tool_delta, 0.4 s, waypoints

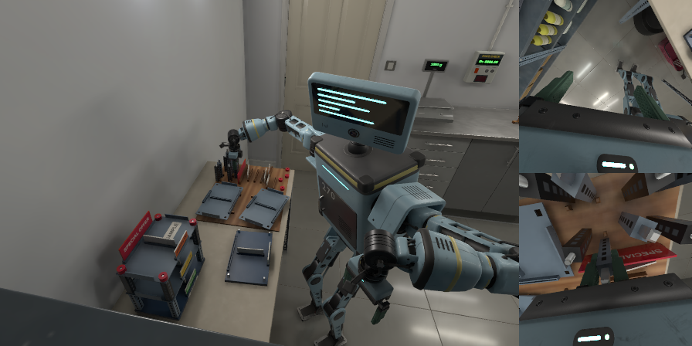R -152 937 1400, 0 100 0, 18 0 98, 21. L 276 715 410, 0 100 0, -37 0 93, 110. Base. Camera 1032, 0 58 82, 100 0 0

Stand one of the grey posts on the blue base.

R498494422500500500479 L500500500 B500500500
